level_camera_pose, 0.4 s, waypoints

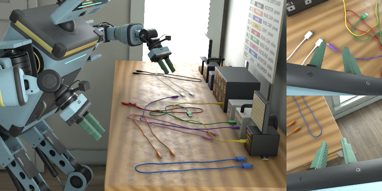R -113 526 1158, 70 71 -12, -18 0 -98, 30. L 148 553 1968, 52 71 -48, -68 0 -73, 38. Base. Camera 679, 1 33 94, 100 -4 0
R472631539570571488482500402030 L537638742552571452432500427038 B500500500

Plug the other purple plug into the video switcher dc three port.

L538641741559571462445500416026
